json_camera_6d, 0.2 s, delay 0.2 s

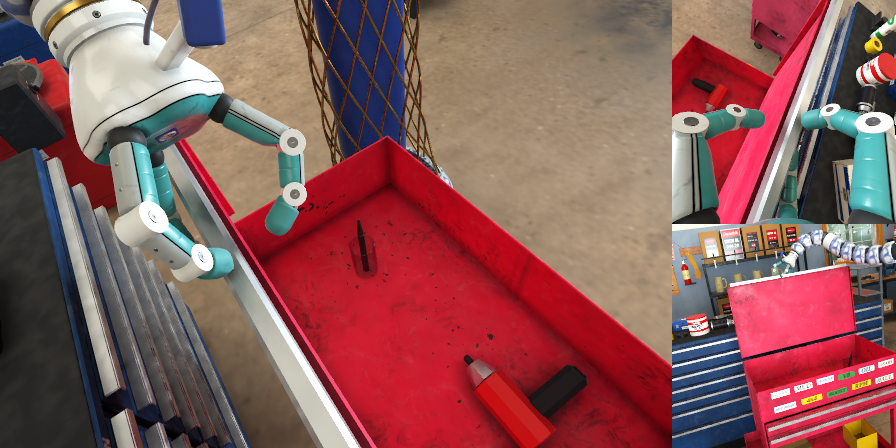R -62 21 272, 50 85 17, -83 52 -20, 47, tips 0 -30 134, 25 14 133, -26 25 136. Camera 1640, -15 -60 -79
{"arm": {"position": [-0.062, 0.021, 0.272], "rotation": [0.259, 0.041, -0.965, -0.829, 0.522, -0.200], "gripper": 0.047, "thumb": [0.000, -0.030, 0.134], "index": [0.025, 0.014, 0.133], "middle": [-0.026, 0.025, 0.136]}}

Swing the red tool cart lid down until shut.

{"arm": {"position": [0.032, -0.028, 0.304], "rotation": [0.426, 0.130, -0.895, -0.845, 0.411, -0.343], "gripper": 0.036, "thumb": [0.000, -0.027, 0.132], "index": [0.017, 0.010, 0.129], "middle": [-0.022, 0.013, 0.133]}}
